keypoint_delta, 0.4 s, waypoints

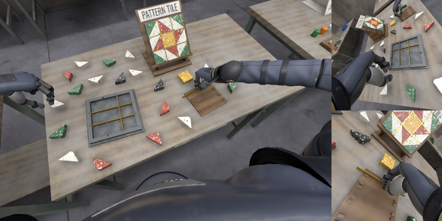R 161 588 448, 0 100 0, -51 0 86, 0, tips 15 39 124, 24 53 126, 6 54 125, -10 40 62, -21 40 55. L -390 422 260, 0 100 0, -72 0 -70, 12, tips 16 -34 124, 24 -60 126, 7 -60 125, -10 -40 66, -21 -39 60. Base. Camera 612, 0 88 48, 100 0 0

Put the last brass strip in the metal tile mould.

R500493499t501507498i499495498m500497498r500501497l500501497 L500500500t500500500m500499501r500500500l500500500 B500500500
